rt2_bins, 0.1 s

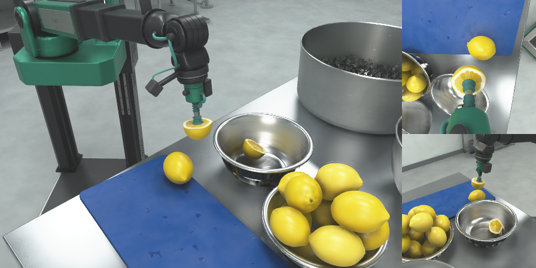R 618 529 160, 17 11 -98, -61 -77 -19, 0. Camera 1295 557 618, -81 -3 -58, -3 100 0

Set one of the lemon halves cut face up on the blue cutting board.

0 131 109 127 121 132 128 255
